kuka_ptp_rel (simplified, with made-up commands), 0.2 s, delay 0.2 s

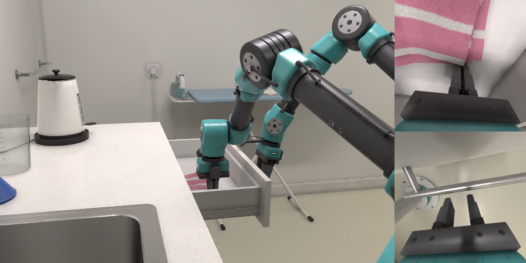R joints 4 45 110 -32 20 -26, 626 -279 793, 14 16 -98, 76 -64 0, 30. L joints -25 65 83 -27 43 5, 681 -50 788, 0 0 -100, -66 -75 0, 3. Camera -2 897 1289, 60 -76 -26, -79 -62 0

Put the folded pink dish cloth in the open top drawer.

L: PTP_REL {A1 0.01, A2 0.26, A3 -0.11, A4 -0.09, A5 -0.15, A6 0.37}
L: GRIP(6.7)
